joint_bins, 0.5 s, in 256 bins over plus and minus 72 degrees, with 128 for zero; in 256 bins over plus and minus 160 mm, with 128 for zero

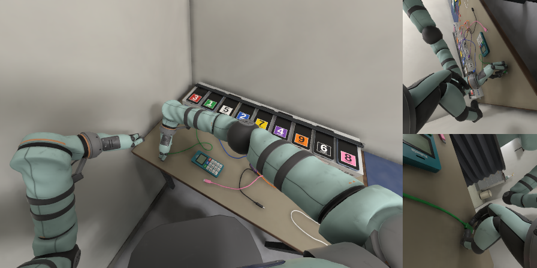R joints 77 4 -70 39 139 -97 -98, 461 94 760, 8 26 -96, -95 30 1, 3, tips 15 29 89, 15 52 90, 5 36 60. L joints 19 20 3 137 84 -109 -36, 440 169 934, 71 0 -70, 0 100 0, 17, tips 14 -19 91, 14 -61 91, 5 -36 63. Torso joints 217. Base. Head -9 46. Camera 151 -10 1329, 57 -10 -82, -15 -99 2

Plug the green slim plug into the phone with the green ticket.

129 131 127 135 129 129 132 0 128 129 127 128 127 128 128 128 126 128 128 128 129 128 128 128 55 128 128 128 128 128 128 128 128 128 128 128 128 128 128 128
